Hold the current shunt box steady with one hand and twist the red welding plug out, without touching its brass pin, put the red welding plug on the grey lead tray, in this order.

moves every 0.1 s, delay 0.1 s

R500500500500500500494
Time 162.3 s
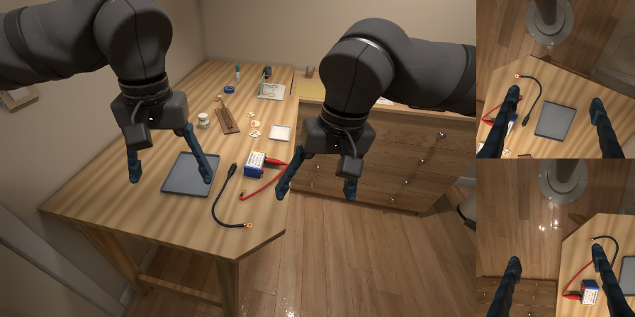C541 R539592320500600500400500502124e620538301 L469581323500600500400500502124e389534307

R501502506500503500500 L502502505500495500500
R502506515499507501484 L506505512500486499500
R504511528497512501500 L511510522499474497500
R506515540496517502474 L516514531498462496500
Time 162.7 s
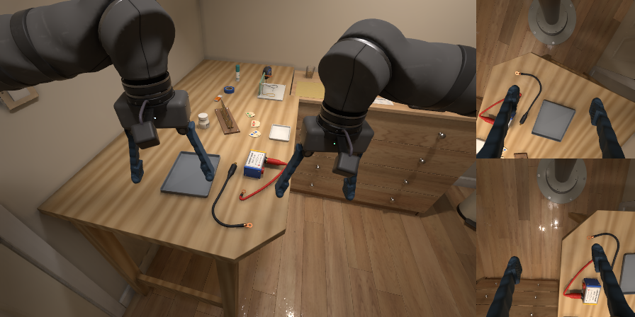C541 R540593323499600499400499506119e620538301 L470582325501600500400501493124e389534308

R506517547496521502500 L519518539497452495500
R506519550496523502489 L522520544496445495500
R506519550496524502500 L523522546495441495500e522531518
R506519549496524502490 L523522546495439496500e523533518
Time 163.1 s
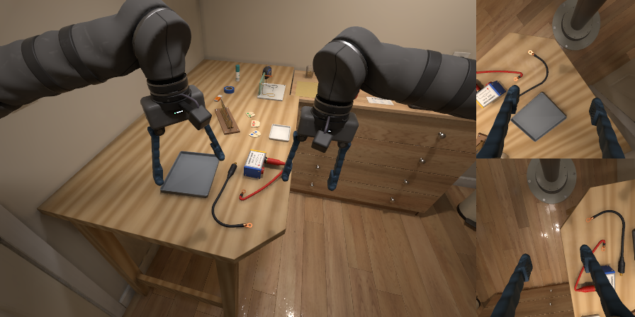C541 R541597335497600495403498525087e618542303 L475587335505600498413504451124e394540312

R505518547496524502500 L523522544494439496500
R505518545496524502490 L524522542493439496500
R504518544497524503500 L524522541492439496500
R503518543497524503489 L523522540491439496500
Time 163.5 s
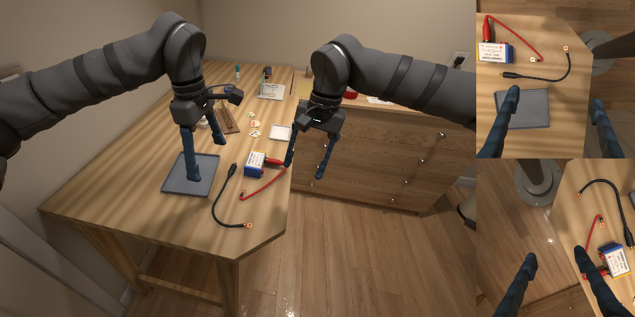C541 R543604352492599490415499553067e614547307 L484595351512599496472500404124e402550318

R502517542497524502500 L523523539490439496500e527532511
R501517540496524502490 L522522537489439497500e528533509
R501516538496524502500 L522523535487439497500
R501516536496524502490 L522522534486440497500
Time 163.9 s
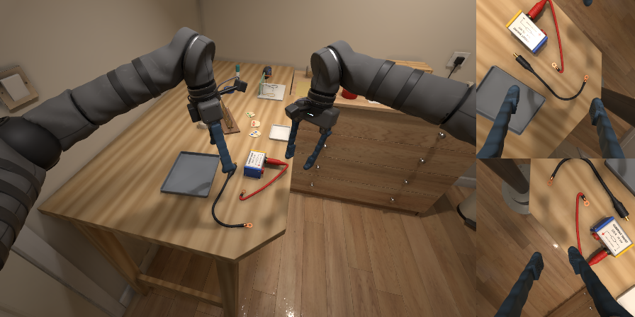C541 R544609366487598488433500574046e609551311 L491602363519598494538487409124e411560322

R500516534497524502500 L522522532486440497500
R499515533497524502500 L522522531485440498500
R498515531497524502500 L522521529484441498500
R497514530496524503500 L521521528482441499500e535523502
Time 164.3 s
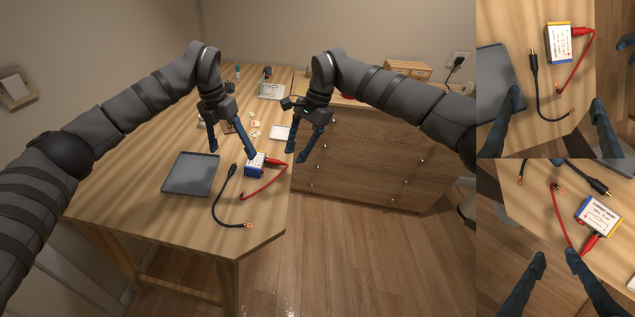C541 R544615377481597487455503589036e602555315 L498609374526596493586473456124e421569324

R496514528496524502500 L520522526481441499500e533518502
R496514526496524502500 L521522525480441499500e532514501
R495513524496524502500 L521522524480442499500
R495513521496524502500 L520521522479443499500e530506500
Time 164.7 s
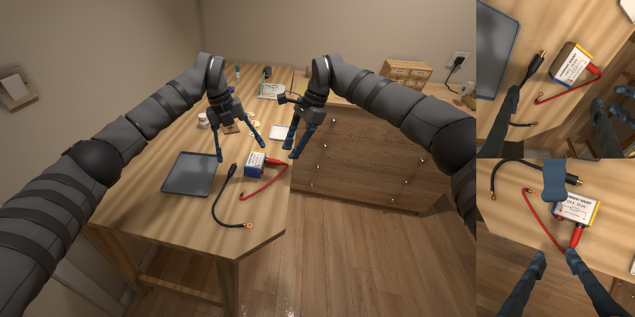C541 R543619386475596488480507598036e595559318 L505616382533594491593470524124e432574324

R494512520496524502500 L519520520479445500500e529505500
R493512518496524502500 L517518517479449500500
R493511515497523502500 L516516514481455500500
R493510512497520502500 L513514511484462500500
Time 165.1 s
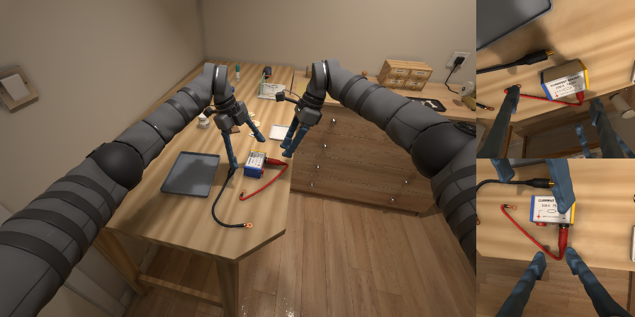C541 R541623392470595490507512599036e589562320 L511623389539592489561483578124e442576325

R494507509498517502500 L510511509487471500500
R495506506498513501500 L507508506490478500500e511496500
R497503504499509501500 L504506505494486500500
R498502502 L503503502497492500500
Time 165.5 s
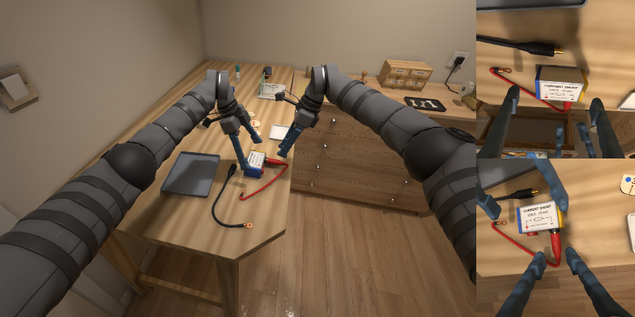C541 R539625395467594493523515596036e587565320 L514626391542590489534496594124e449576324

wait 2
R500500500
hold
R500502500499500500496 L501502501
R497509501496500501500 L505510502
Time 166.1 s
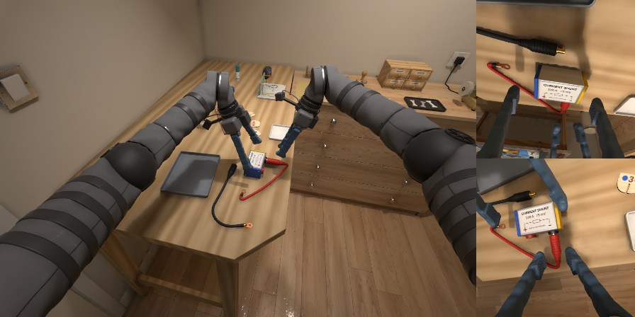C541 R538626396466594494527516595036e588566320 L515627392543590489527498596124e449576324

R494517501493500502492 L511519503499500501500
R490525500493500502500 L514526501
R489529498494500502500 L514528499
R490527497 L511525498
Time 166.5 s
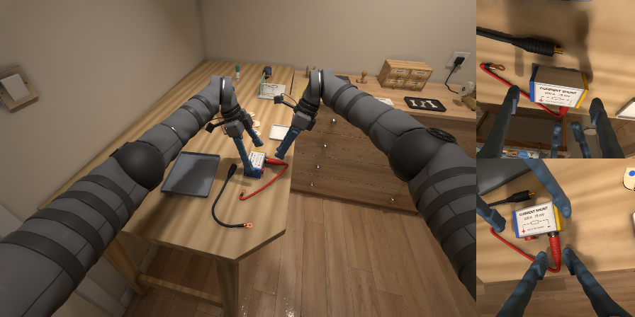C541 R538629396465593490527521594027e580567322 L516630392543590489528499596124e455575324

R491521498 L508519498
R495513499 L506511499
hold
hold
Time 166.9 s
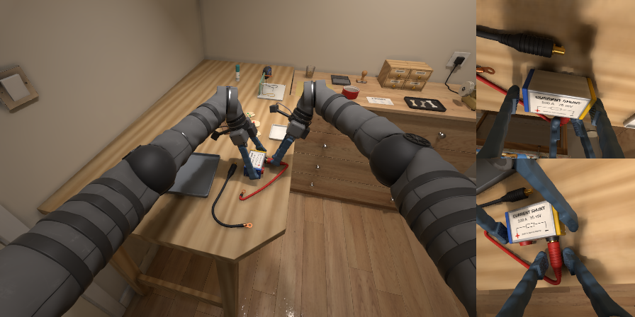C541 R534637395464592486527525593028e575570323 L520638392542590488528500596124e459576323

R500500500500500500472 L500501500500500500469
hold
hold
hold
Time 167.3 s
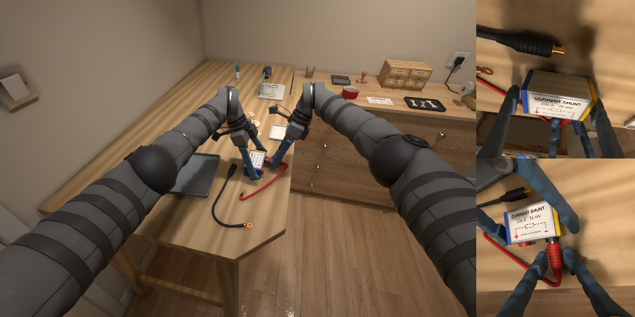C541 R534638395464592486527525593028e575570323 L520639392542590489527499596124e460576322

hold
hold
hold
hold
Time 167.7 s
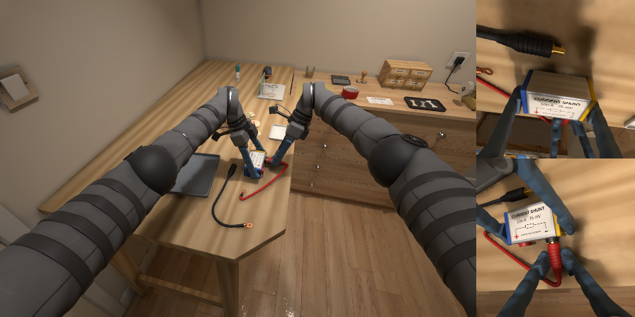C541 R534638395463592486527525593020e574570323 L520639392542590489528499596109e459576322

hold
R500500500502500499500
R500500500504500498500
R501500500507500497500
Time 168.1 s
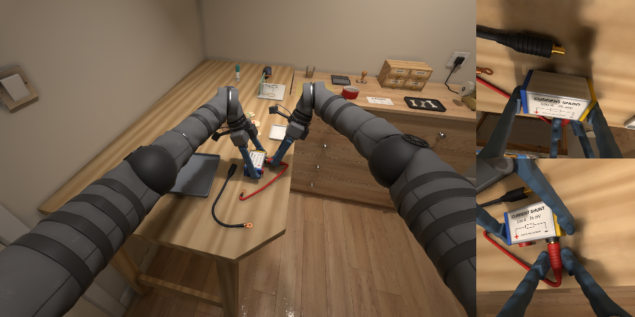C541 R534638395464592486527525593020e574570323 L520639392542590489528499596109e459576322

R500500500510500497500e534510491
R500500501512500497500
R500500501514500496500
R501500501516500496500
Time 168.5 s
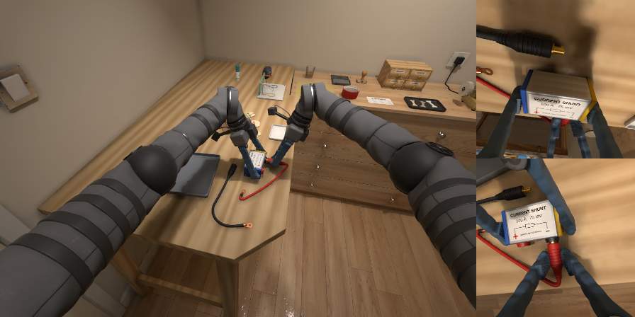C541 R534638395467594494527516595020e584573320 L520639392542590489528499596109e459576323

R501500501518500495500
R501500500520500495500 L501500500
R501500501521500494500
R501500501523500494500
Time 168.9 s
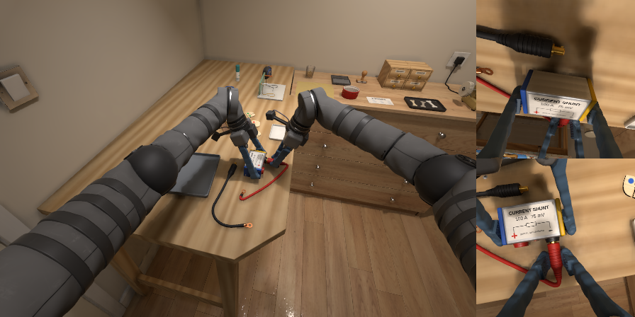C541 R534638395473595515528493596020e596576316 L520639392542590488528499596109e460576322

R500500501523499494500
R500500501524499493500 L500500500
R500500500524500493500
R500500500524500493500
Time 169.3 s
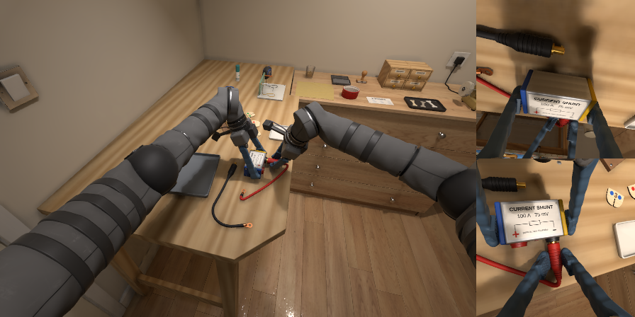C541 R534638395479590537526469591020e605579310 L521639392542590489528499596109e460576322

R500500500523500494500
R500500501519499495500
R500499501514499496500
R499499501511499497500e505496498
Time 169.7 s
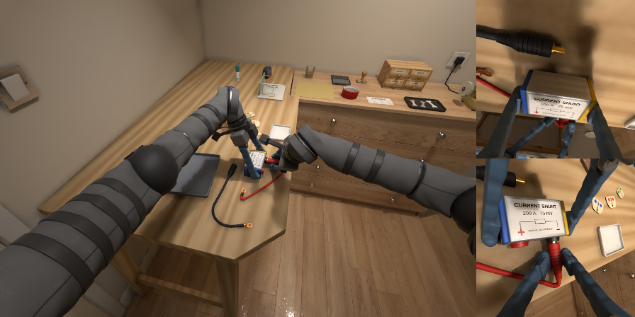C541 R534638395485578561522442579020e610583306 L521639392542590489528499596109e460576322

R496499500511499497500e503469508
R498499500510500498510e501447514
R500500499506500498505e500452513
R501500499e499470507
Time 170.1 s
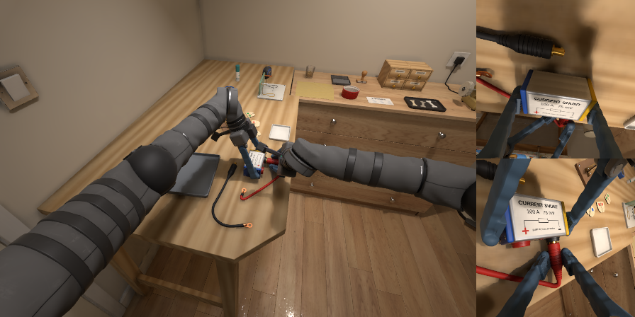C541 R534638396488571569520433572020e612577307 L520639392542590489527499596109e459576323

hold
hold
hold
R501500500498500501503
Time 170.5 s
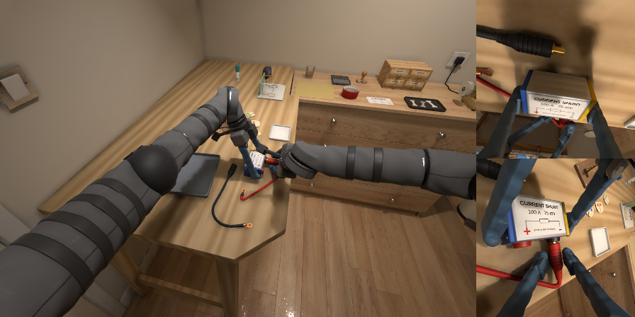C541 R534638395488570571520432570025e611570309 L521639392542590489527499596109e460576322

R501500500491500503500
R501500500484500505500
R500500500479500506500
R499500500477500506500
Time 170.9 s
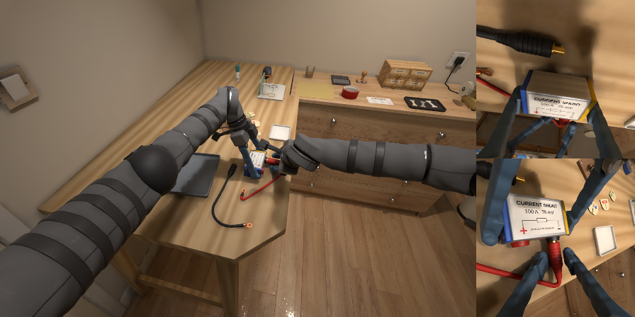C541 R534638395486576563522440577028e611568309 L521639392542590489527499596109e460576322

R499500499476500507500
R499499500476500507500
R499500499476500507500
R499499499476500507500
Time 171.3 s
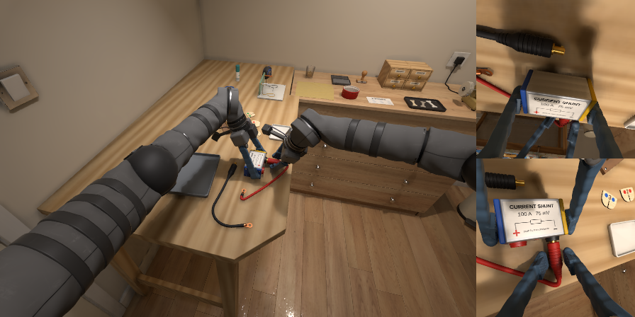C541 R535638395481588545525461588028e608564311 L521639392542590489527499596109e460576322

R499499499477500507500
R499499499477499507500
R499500499479499506500
R498500499480500506500
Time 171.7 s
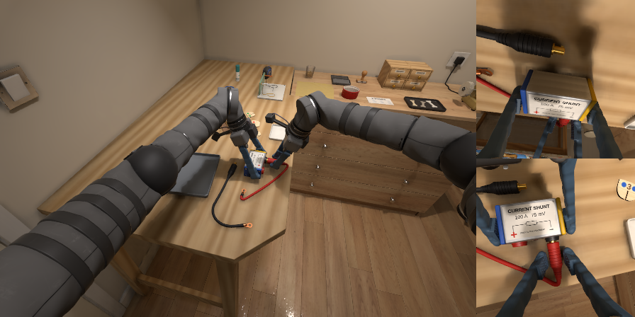C541 R534638395473595517527490596028e600563315 L520639392542590489527499596109e460576322

R499500499482500505500
R500500500484500505500
R500500500486500504500
R500500500488500503500
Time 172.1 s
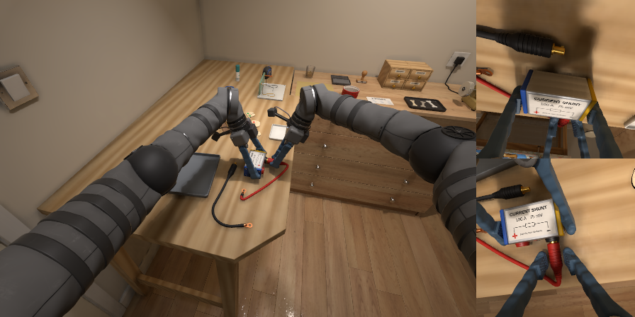C541 R534638395467594498527511596028e589564320 L521639392542590489527499596109e460576322

R499500499489500503500
R499499499491500502500
hold
hold
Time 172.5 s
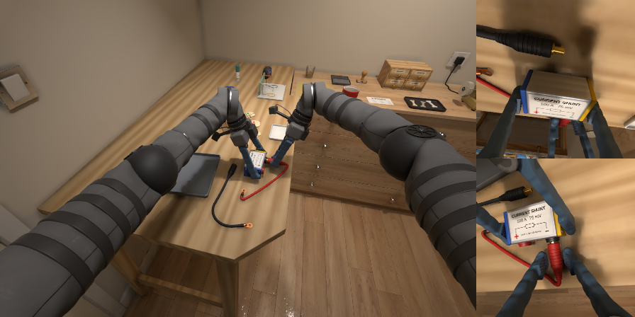C541 R534638395464593488526523594028e577565323 L521639392542590489527499596109e460576322

R500500500499500500500
R500500500500500500472
hold
R501500500500500500500
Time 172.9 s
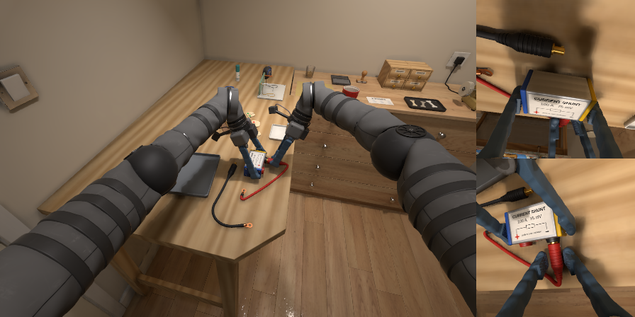C541 R534638395464592486526525593028e574566323 L521639392542590489527499596109e460576322

R500500500
hold
hold
hold
hold
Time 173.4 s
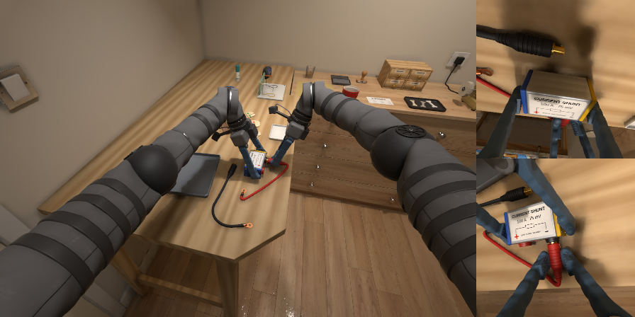C541 R534638395464592486526525593020e574566323 L521639391542590488528499596109e460576322

R500500500501500500500
R500500500503500499500
R501500500505500498500
R501500500508500498500
R501500500510500497500
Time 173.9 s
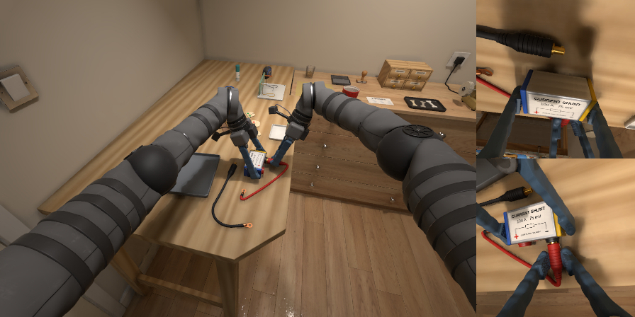C541 R534638395465593488527522594020e578565323 L520639392542590488528499596109e460576322

R501500500511500497500
R501500500513500496500
R501500500515500496500
R501500500517500495500
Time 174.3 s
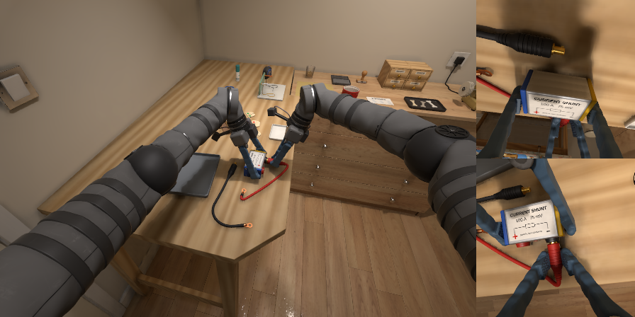C541 R534638395468595499527510596020e589564320 L521639392542590488528499596109e460576322

R501500501518500495500
R501500501519500495500
R501500501520500495500
R501500501522500494500
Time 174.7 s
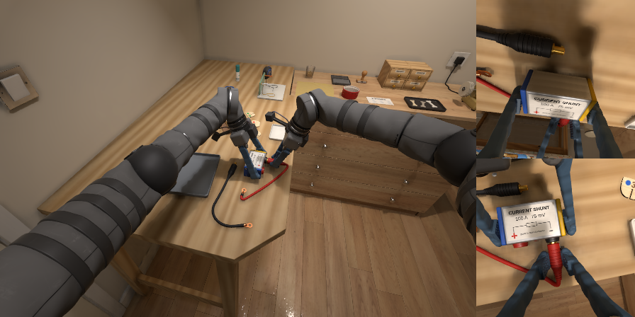C541 R534638395473595516528492596020e599563316 L521639392542590488528499596109e460576322

R501500501522499494500
R501500501523499494500
R500500501522499494500
R500500500522499494500
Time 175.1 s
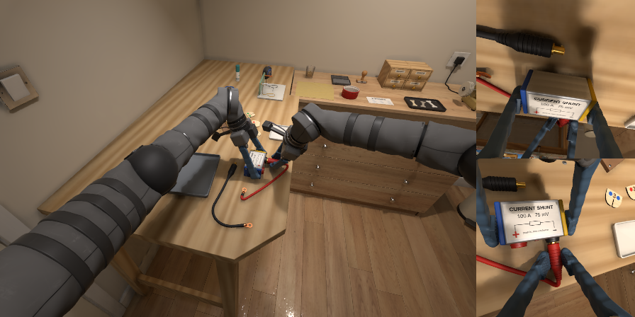C541 R534638395479590539526467591020e607562312 L521639392542590488528499596109e460576322

R500500500522499494500
R500500500522499494500e506505496
R499499500521500494510e496483504
R499499500515499496505e491473507
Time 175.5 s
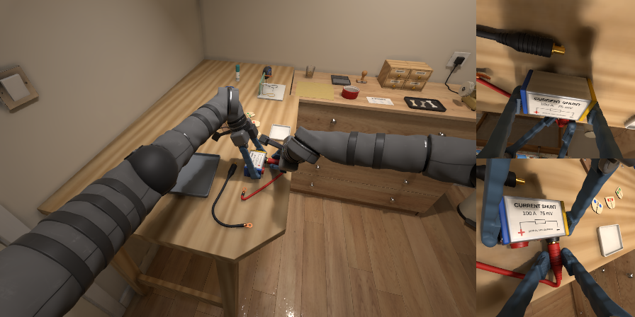C541 R534638395486579560523443579020e610564310 L521639391542590488528499596109e460576322

Re491475506
R500500500
hold
R500501500494500501503
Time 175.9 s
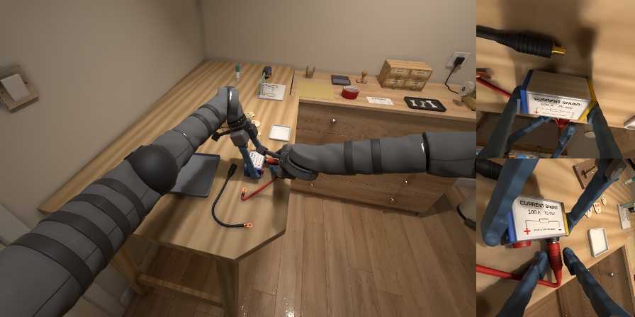C541 R534638395488568572519430569025e608558312 L520639392542590489527499596109e460576322

R500501500487500503500
R500500500481500505500
R500500500479500506500
R500499499478500507500
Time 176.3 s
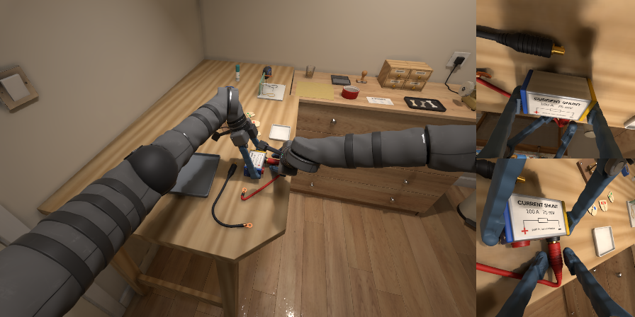C541 R534638395487573567521436574028e607555312 L520639392542590489528499596109e460576322

R500499500477500507500
R499499500477500507500
R499500499477500507500
R498500499477500507500
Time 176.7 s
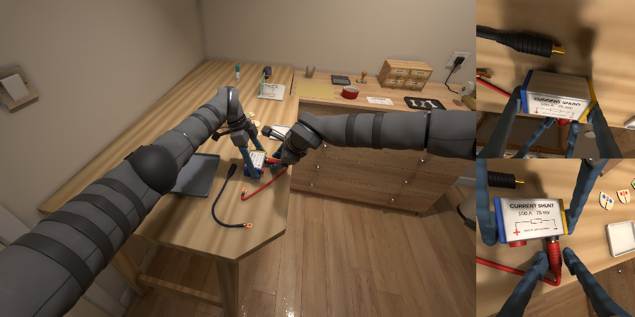C541 R535638395481587545525460588028e605552313 L520639392542590489528499596109e460576322

R499500498477500507500
R498500499478500507500
R499499499479500506500
R499500499481500506500
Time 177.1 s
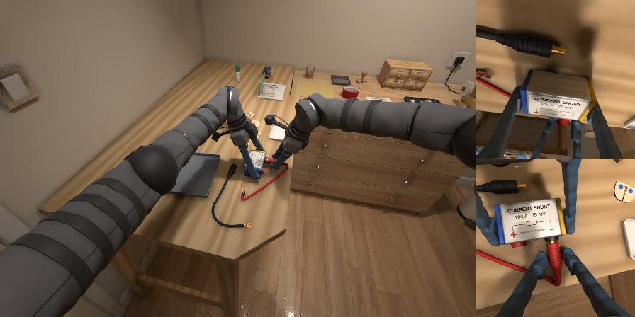C541 R534638395474594522527486595028e599554316 L521639392542590489527499596109e460576322

R499500499482499505500
R499500499484499505500
R499500499486500504500
R500500500488500503500
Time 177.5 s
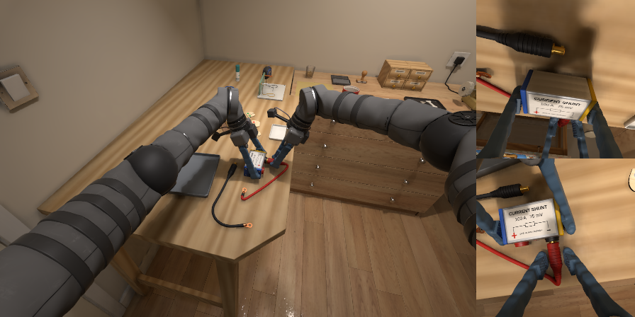C541 R534638395468595501527508596028e589558320 L520639392542590489528499596109e460576322

R500500500489500503500
R500500500490500502500
R499499500492500502500
R499499499494500501500
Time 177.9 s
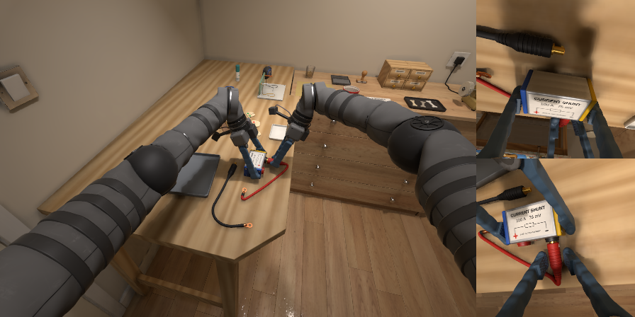C541 R534638395465593490527520594028e578561323 L521639392542590489528499596109e460576322

R499500499497500501500
hold
R500500500500500500472
hold
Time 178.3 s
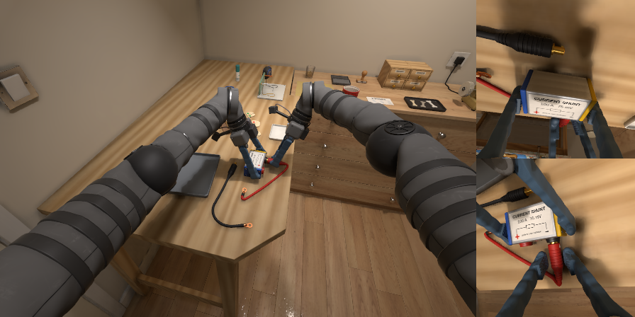C541 R534638395463592484526526593028e571564324 L521639392542590489528499596109e460576322

hold
hold
hold
hold
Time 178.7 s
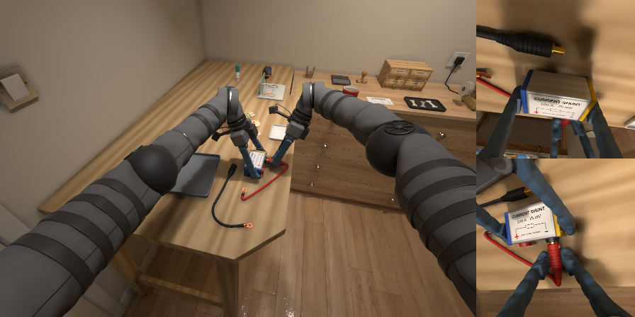C541 R534638395463592484526526593020e571564324 L521639391542590488528499596109e460576322

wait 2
R500500500501500500500
R500500500503500499500
R501500500505500498500
R501500500507500498500
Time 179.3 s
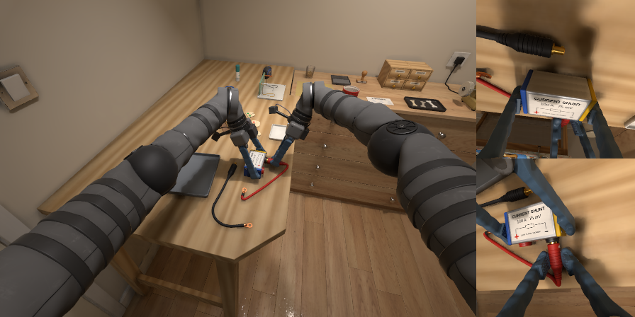C541 R534638395464592485526525593020e573563324 L520639392542590489528499596109e460576322

R501500500509500497500
R501500500511500497500
R501500500513500496500
R501500500515500496500
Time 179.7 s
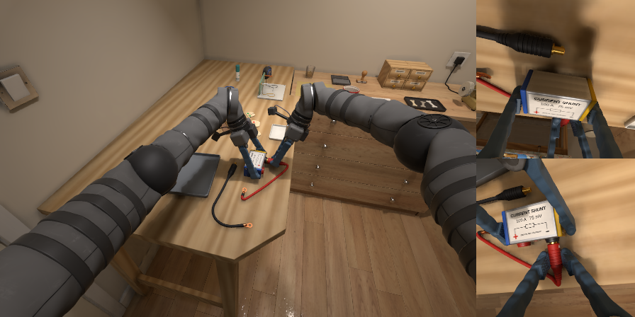C541 R534638395467594494527516595020e583559322 L520639392542590488528499596109e460576322

R501500501517500496500
R501500501518500496500e531485488
R501500501520500495500
R501500501521500495500
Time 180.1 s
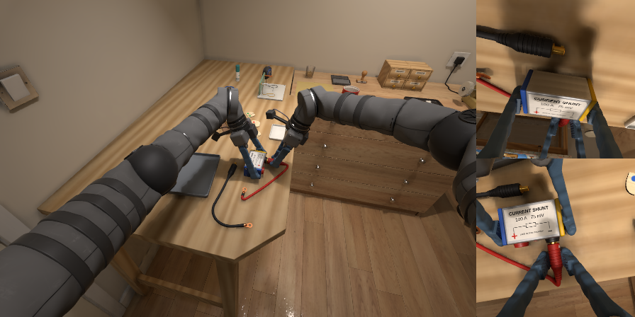C541 R534638395472595511528497596020e594555318 L521639392542590488528499596109e460576323

R501500501522500494500
R501500501523499494500
R501500501523499494500
R501500501523499494500
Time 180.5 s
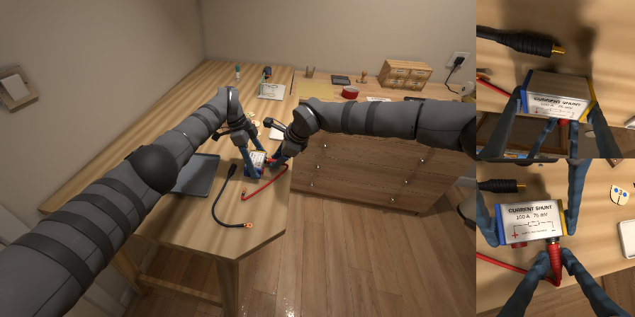C541 R534638395479591534527472592020e601550315 L521639392542590488528499596109e460576322

R501500500523499494500
R500500500523499494500
R500500501523499493500
R500500501522499494510
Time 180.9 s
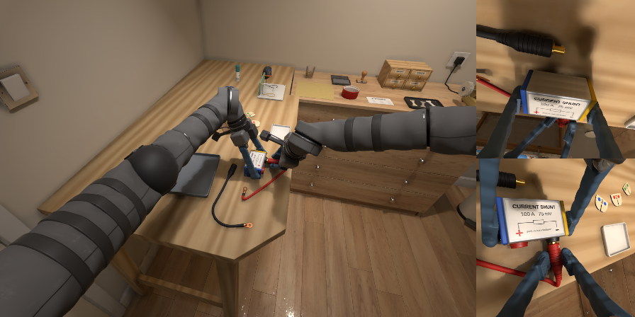C541 R534638395484582554524450583020e605548313 L521639391542590488528499596109e460576322

R500500501516499496505
hold
hold
hold
